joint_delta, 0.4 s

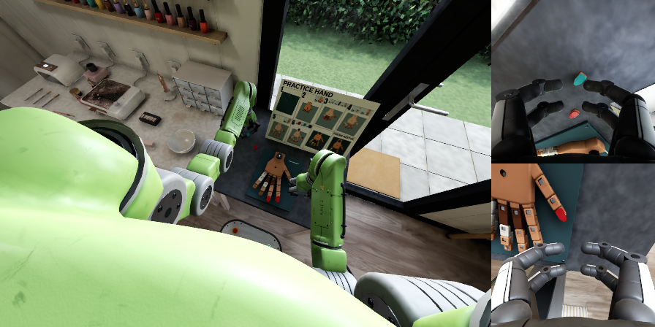R joints -16 -50 82 75 129 136 -137, 362 -114 88, 0 0 -100, 21 -98 0, 22, tips 19 -19 131, 18 19 130, -18 18 130, -18 -18 131. L joints 4 23 28 48 139 126 -84, 592 221 36, -5 -6 -100, 81 -59 0, 27, tips 18 21 130, 18 -22 131, -18 -21 130, -18 22 131. Torso joints 691. Base. Camera 91 24 756, 41 17 -90, 38 -93 0

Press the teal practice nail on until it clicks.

R500501495502503496503500t500500500i500500500m500500500r500500500 L489547495419483505158497t501501500i500502500m500501500r500498500 T502 B500500500
